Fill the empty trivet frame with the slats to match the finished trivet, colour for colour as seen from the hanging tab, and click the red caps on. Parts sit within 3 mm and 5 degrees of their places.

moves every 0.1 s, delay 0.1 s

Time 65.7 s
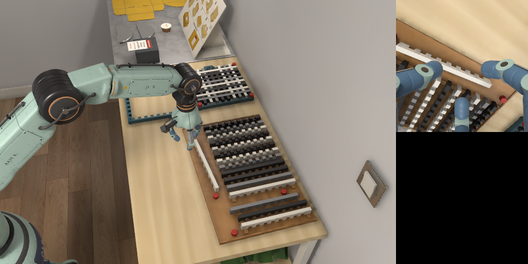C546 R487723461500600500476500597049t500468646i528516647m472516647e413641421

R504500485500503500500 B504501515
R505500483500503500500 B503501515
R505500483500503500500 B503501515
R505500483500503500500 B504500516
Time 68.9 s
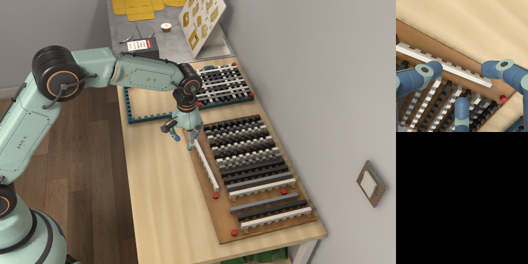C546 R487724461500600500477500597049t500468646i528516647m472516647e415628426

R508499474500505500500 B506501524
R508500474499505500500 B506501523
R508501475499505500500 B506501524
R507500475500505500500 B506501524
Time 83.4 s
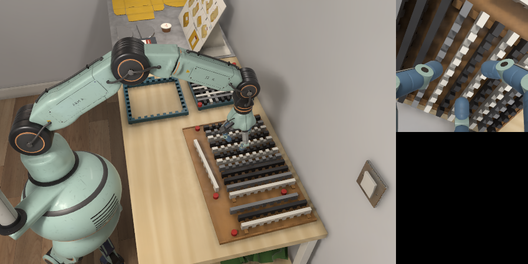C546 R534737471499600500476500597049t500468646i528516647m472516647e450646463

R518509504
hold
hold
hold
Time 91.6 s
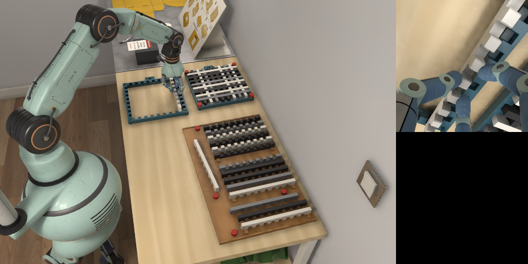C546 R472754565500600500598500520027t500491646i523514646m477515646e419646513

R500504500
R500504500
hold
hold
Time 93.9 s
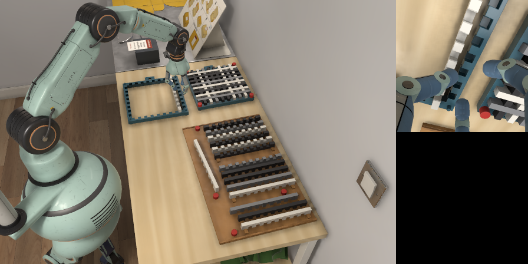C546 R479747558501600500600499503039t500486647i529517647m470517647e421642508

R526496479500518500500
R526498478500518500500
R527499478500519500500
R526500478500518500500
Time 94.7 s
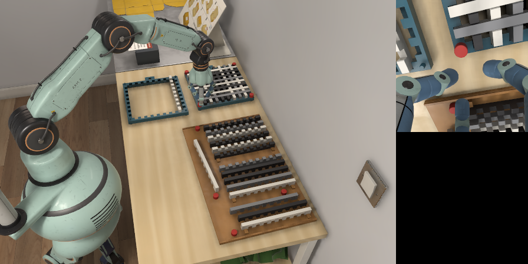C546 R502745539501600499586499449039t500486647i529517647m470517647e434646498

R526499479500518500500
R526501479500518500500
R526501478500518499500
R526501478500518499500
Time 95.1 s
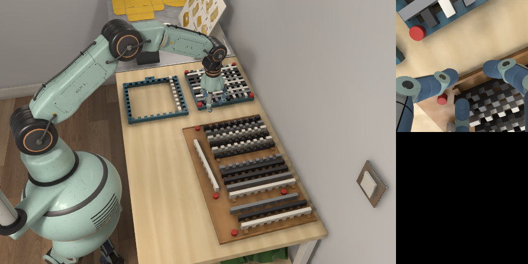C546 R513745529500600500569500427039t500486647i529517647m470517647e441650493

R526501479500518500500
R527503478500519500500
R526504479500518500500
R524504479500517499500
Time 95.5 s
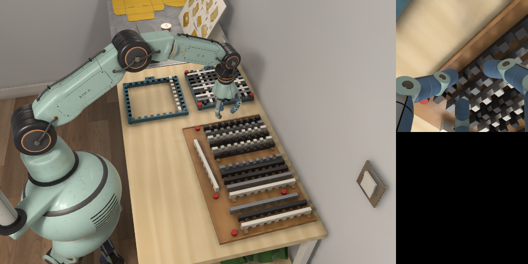C546 R524746520500600500546500411039t500486647i529517647m470517647e447656488

R521505482500515499500
R515510488500510500500
R508515493500505500500
R504510498
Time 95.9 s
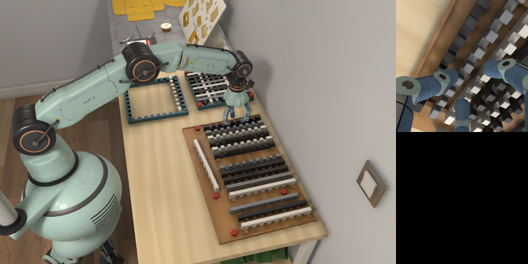C546 R533749512500600500525500403039t500487647i529517647m470517647e453664484

R501503500500501500500
hold
hold
R499506499
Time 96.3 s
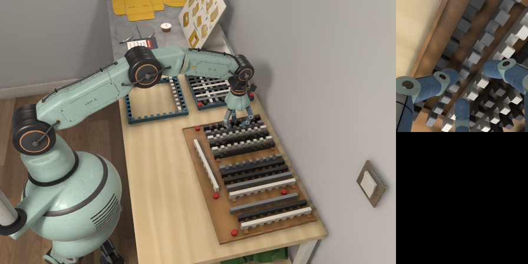C546 R534751511500600500523500403039t500487647i529517647m470517647e454666484

R498511498499500499500
R499512498
R500510500
R500508500
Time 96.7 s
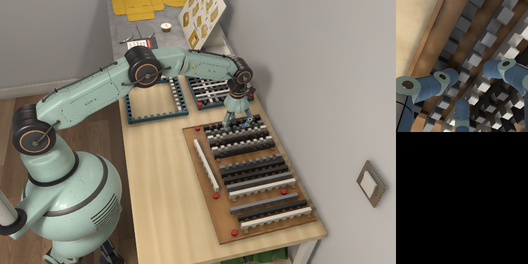C546 R533755511501600499523499403039t500486647i529517647m470517647e454666484

R500505500
R500502500
R500501500
hold
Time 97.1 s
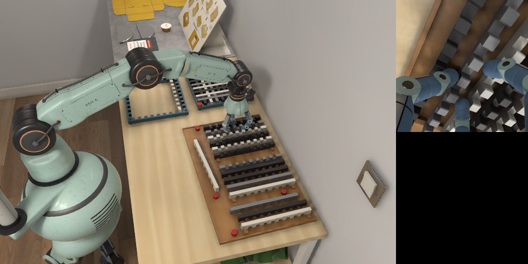C546 R533757511501600499523499403039t500487647i529517647m471517647e454667484

hold
Rt500505500i495497500m505497500
hold
hold
Rt500504499
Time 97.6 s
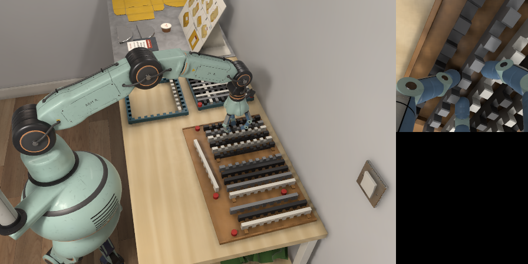C546 R533757511501600499523499403032t500489647i527516647m473516647e454667484

Rt500506498i497497499m503497499
Rt500508498i496496499m504496499
Rt500508497i495495499m505494498
Rt500509496i495494498m505493498
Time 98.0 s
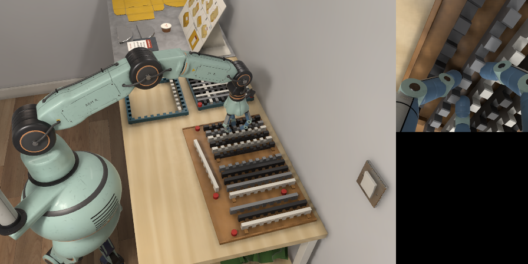C546 R533757511501600499523499403029t500491648i525515647m475515647e454667484

Rt500509494i495493497m505493497
hold
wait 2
R500489500
R498479501500499500500
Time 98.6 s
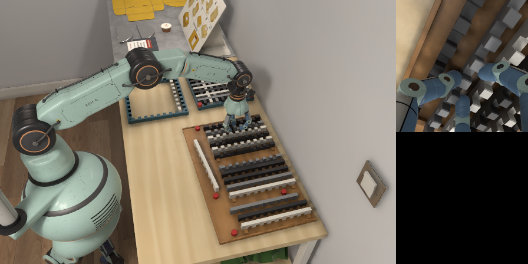C546 R533757511501600499523499403027t500491647i523515646m476515646e454667484

R492475506500495500500
R484476512500490501500
R477483517500485501500
R472491520500482500500
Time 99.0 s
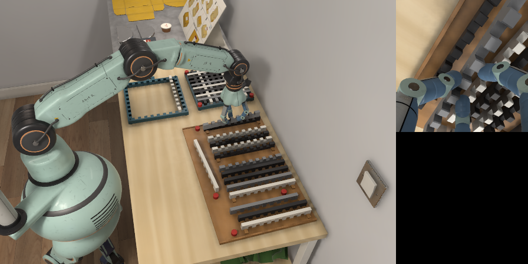C546 R527746515501600499537499407027t500491647i523515646m476515646e449657486

R470495522500481500500
R470497522500481500500
R470498522500481501500
R471499522500481501500
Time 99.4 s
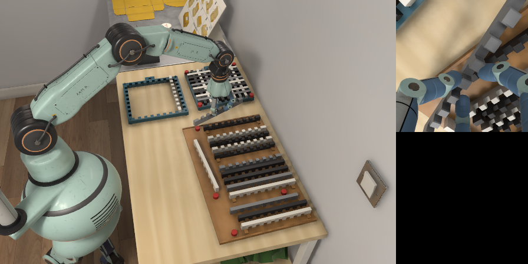C546 R514745525501600500562499421027t500491647i523515646m476515646e441648491

R471500522500481500500
R471499522500481500500
R469499523500481501500
R470500523500481501500
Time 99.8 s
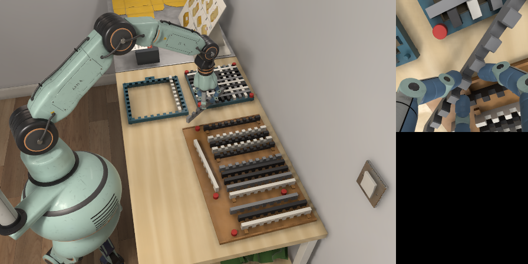C546 R503744534501600500580499440027t500491647i523515646m477515646e435644495

R471500522500481500500
R471500521500482500500
R470500522500481501500
R470500522500481501500
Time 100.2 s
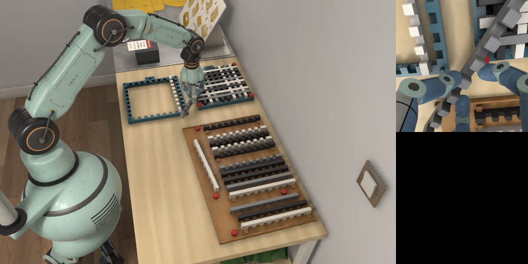C546 R489745545501600499595499468027t500491647i523515646m477515646e426640501

R470501523500481500500
R470501522500481500500
R471502521500481501500
R471504522500481501500
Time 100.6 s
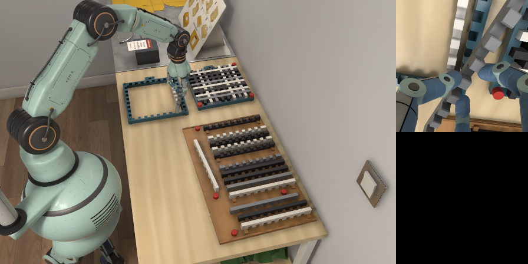C546 R478745554501600499600499493027t500491647i523515646m477515646e421639505

R473506521500483500500
R476508518501485500500
R485515511501490500500
R494520504500496501500
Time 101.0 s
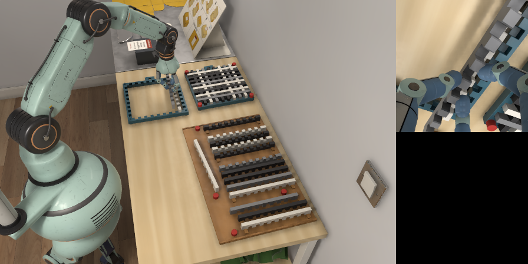C546 R467748563501600500598499517027t500491647i523515646m477515646e415639510

R499514501
R500505500500500500500
hold
hold
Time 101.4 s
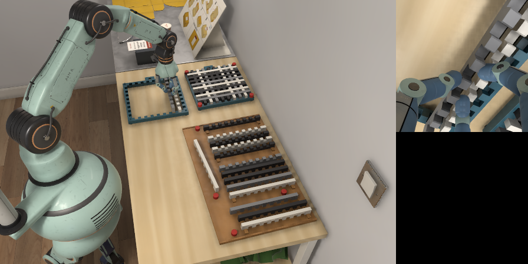C546 R466753563501600500598499519027t500491647i523515646m477515646e415641512

R500500501501499500500
R500501501
R500501500
R500502500
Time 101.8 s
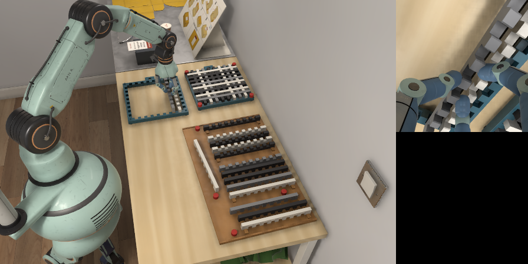C546 R466753563501600500598499520027t500491647i523515646m477515646e415641512

R500504500
R500505500
R500504500
R500503500
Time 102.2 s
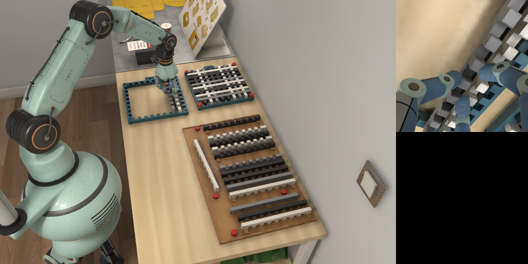C546 R466755563501600500598499520027t500491647i523515646m477515646e416642512

R500502500
hold
hold
Rt500495500i506503500m494503500
Rt500492500i510506500m490506500
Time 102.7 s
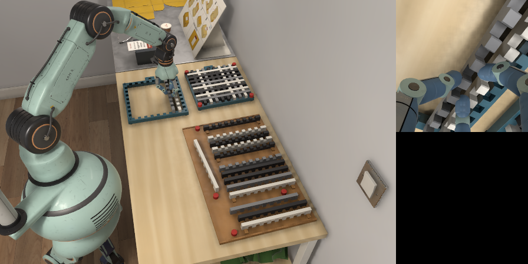C546 R466756563501600500598499520027t500491647i523515646m476515646e416643512

Rt500490499i512507499m488507499
Rt500495500i507504500m493504500
Rt500502500i501501500m501500500
Rt500505500i495499501m506498501
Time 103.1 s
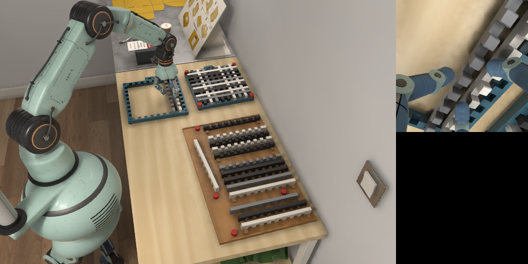C546 R466756563501600500598499520048t500482646i533519645m467520646e416642512

Ri491497501m511496501
Ri488497502
Ri487497501m502499500
Rt500501501i498499500m497500500
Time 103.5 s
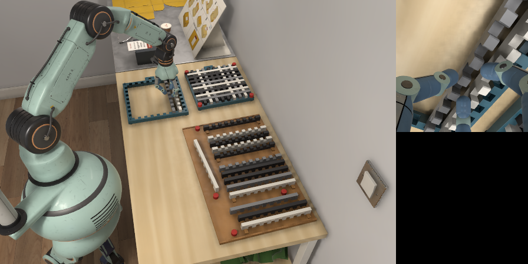C546 R466756563501600501598499520032t500487646i524517647m476516647e416642512

Ri505501499m496501500
hold
Ri506502500
R500496500i503501500
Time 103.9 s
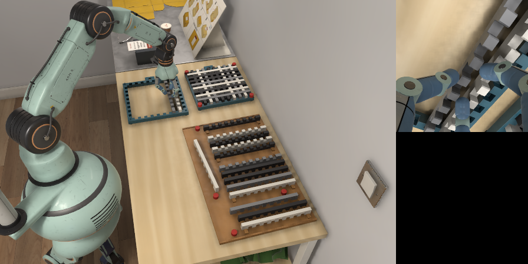C546 R466756563501600500598499520034t500488647i526516647m473517647e416643512

R501486499
R505479495500503500500
R515481488500509500500t500499500i501500500m499500500
R524487481500515500500
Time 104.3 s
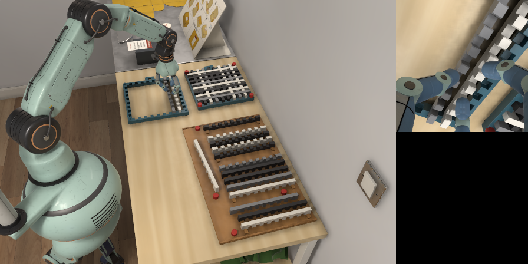C546 R467749562501600501599499517036t500488647i528517647m472517647e415640511

R528491477500517500500i501500500
R529493476500518500500i501500500m499500500
R529495475499519500500
R529498476499519500500
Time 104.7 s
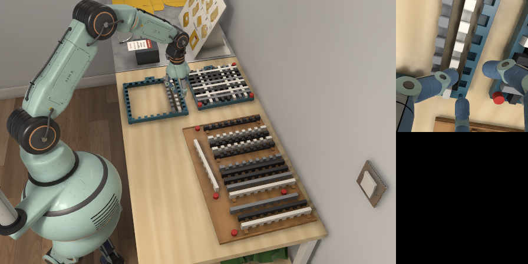C546 R479746552501600501600499491038t500487647i529517647m471517647e420638505

R530499476500519500500
R529500476500518500500
R529500475500518500500
R529500475500518500500
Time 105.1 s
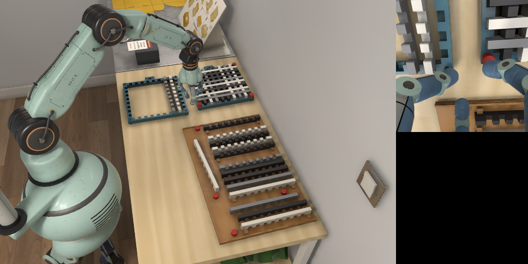C546 R492745541500600500593500463038t500487647i529517647m471517647e427640500

R530500476499518499500
R530500476499518499500
R530500476500519500500
R530500475500519500500
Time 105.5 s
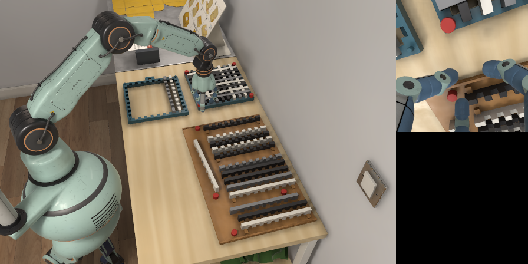C546 R504745530501600500580499439038t500487647i529517647m471517647e434643495

R529500475500519500500
R528501477500518499500
R529501477500518499500
R530502476500518499500
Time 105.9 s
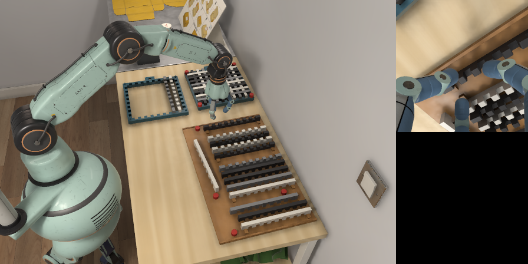C546 R517745519501600500559500419038t500487647i529517647m471517647e442648489

R529503475499518500500
R529504476499518500500
R527505478500517500500
R522507482500514499500
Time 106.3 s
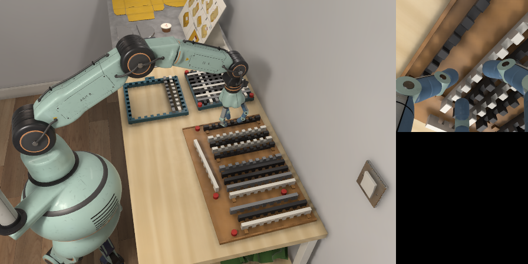C546 R530747508500600499535499406038t500487647i529517647m471517647e450656483

R514512488500509499500
R507514494500504499500
R503509498
R501502500500500500500
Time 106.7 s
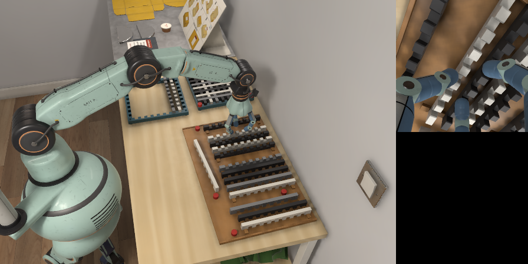C546 R535751503501600499524499403038t500487647i529517647m471517647e454663480

hold
hold
R500505500
R500510500
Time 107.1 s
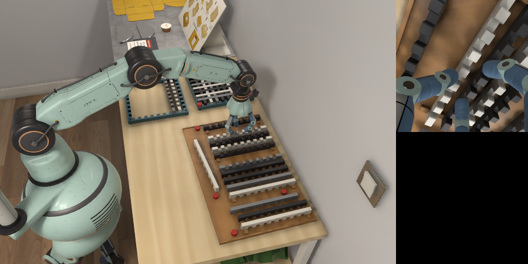C546 R535752503501600499524499403038t500487647i529517647m471517647e455664480

R500511500
R500509500
R500507500
R500506500
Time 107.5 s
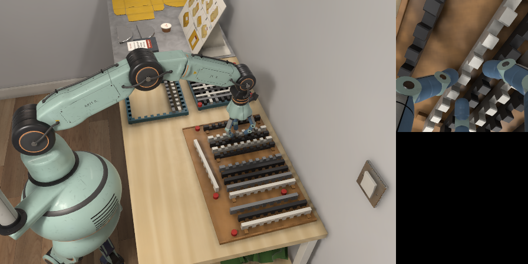C546 R535756503501600499524499403038t500487647i529517647m471517647e455665480

hold
hold
hold
Rt500505500i496497500m505497500
hold
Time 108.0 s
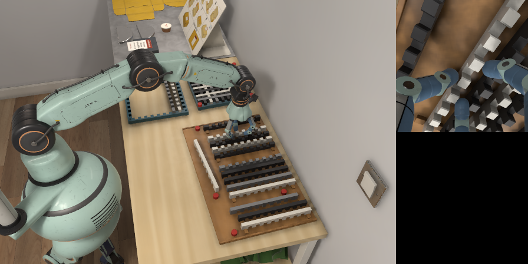C546 R535757503501600499524499403038t500487647i529517647m471517647e456666480

Rm504498500
Rt500504499i497498500m503498500
Rt500506497i496497499m503497499
Rt500508496i495496499m504496499
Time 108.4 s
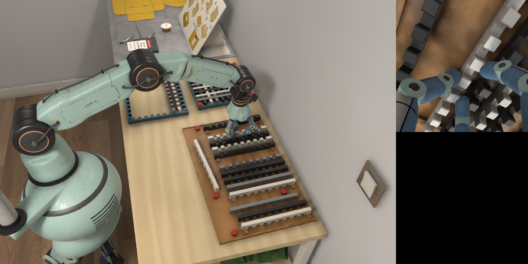C546 R535757503501600499524499403030t500490648i526515647m475515647e456666480

Rt500509495i494495498m504496498
Rt500509495i494494498m504495498
Rt500510494i495493497m504494497
hold
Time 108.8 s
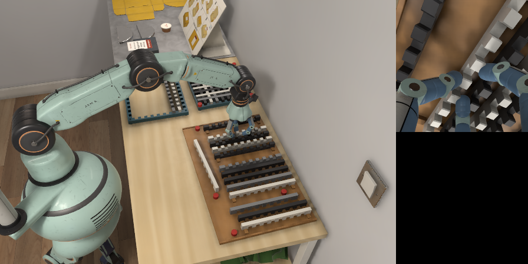C546 R535757503501600499524499403028t500492646i524515647m476515647e456666480

hold
hold
R500490500
R498479501500499500500
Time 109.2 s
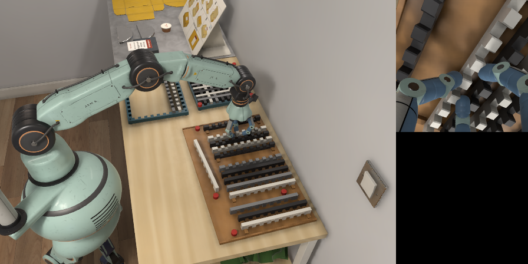C546 R535757503501600499524499403027t500492646i523515646m476515646e456666480

R491474506500495500500
R483475513500490501500
R475482520500486501500
R469491523500483500500
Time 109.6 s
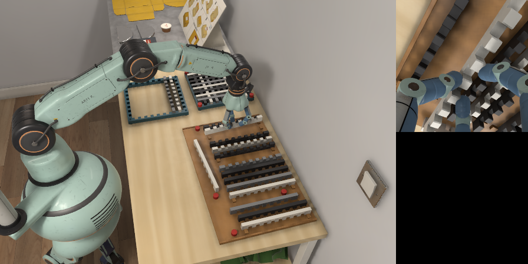C546 R530746507500600500534500406027t500492646i523515646m476515646e452658481

R466495525500481500500
R467497524500481500500
R467498524500481500500
R466499525500481501500
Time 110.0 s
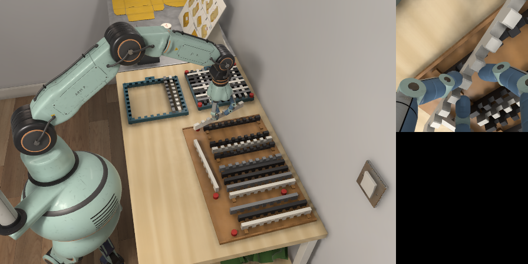C546 R514744520501600500562499421027t500492646i523515646m476515646e441646489

R466500525500481501500
R468500524500481500500
R467500524500481500500
R467500524500482501500
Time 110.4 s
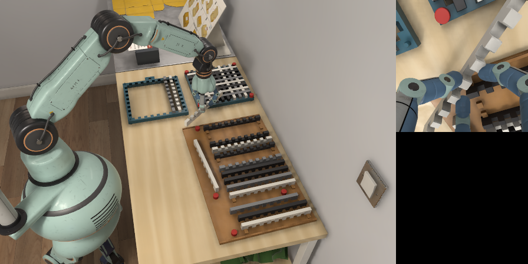C546 R501744529501600499580499440027t500492646i523515646m476515646e434641493

R467500525500482501500
R467500525500481500500
R467500524500481500500
R467499525501481501500
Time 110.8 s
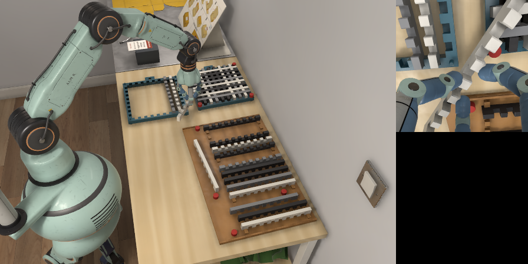C546 R485745542501600499595499468027t500492646i523515646m476515646e423636500

R467500524500481501500
R466502525500481500500
R467502525500481500500
R468503524500481501500
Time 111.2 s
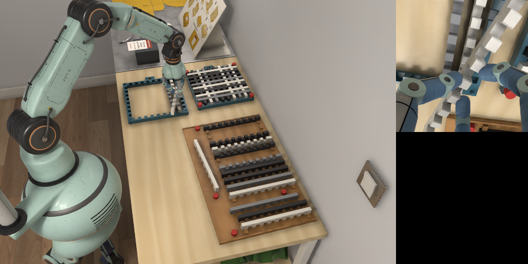C546 R473745552501600500600499493027t500492646i523515646m476515646e417635504

R469506523500482501500
R472509520501485500500
R483515513501491500500
R493519505500496500500
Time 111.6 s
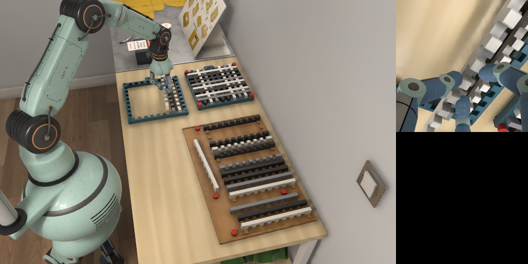C546 R460748561501600500598499517027t500492646i523515646m476515646e411635509

R499514501
R500505500
hold
hold
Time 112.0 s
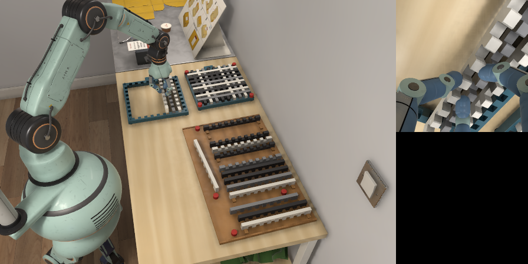C546 R459753562501600500598499519027t500492646i523515646m476515646e411638511

R500501500501499500500
R500502500501498500500
R500502500
R500502500
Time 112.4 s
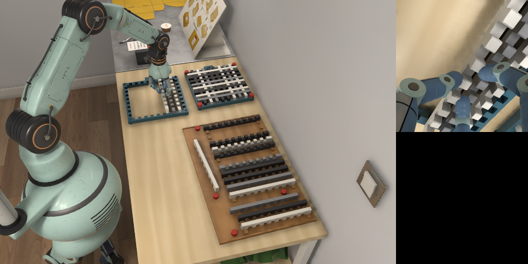C546 R459753562501600501598499521027t500492646i523515646m476515646e411638511

R500503500
R500504500
R500505500
R500504500
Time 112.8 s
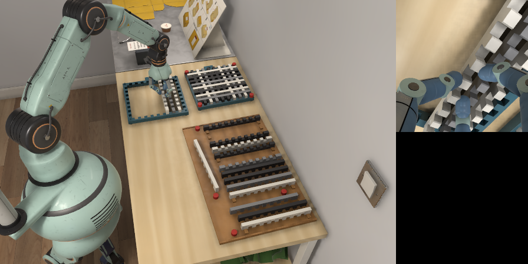C546 R459755562501600501598499521027t500492646i523515646m476515646e412638512

R500502500
hold
hold
Rt500495500i506503500m494503500
Rt500492500i510506500m490506500
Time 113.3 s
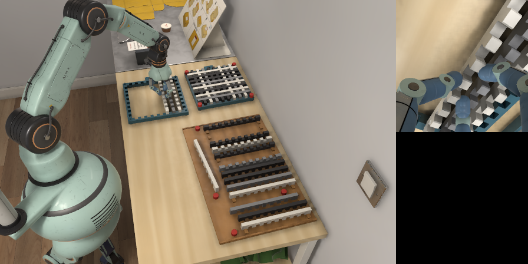C546 R459756562501600501598499521027t500492646i523515646m476515646e412639512

Rt500490499i513507499m488507499
Rt500495500i507504500m493504500
Rt500502500i501501500m501500500
Rt500505501i494498501m506498501
